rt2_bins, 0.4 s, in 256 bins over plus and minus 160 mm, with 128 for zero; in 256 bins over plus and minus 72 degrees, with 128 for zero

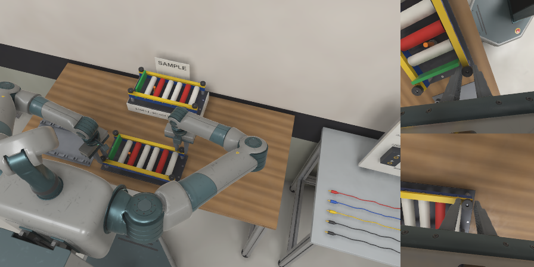R 532 -178 894, 0 0 -100, -1 -100 0, 34. L 386 151 895, 0 0 -100, -97 24 0, 26. Base. Camera -145 -449 2235, 50 14 -86, 28 -96 1

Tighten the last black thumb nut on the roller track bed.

0 128 128 128 128 128 62 255 127 128 127 128 128 194 172 128 128 128
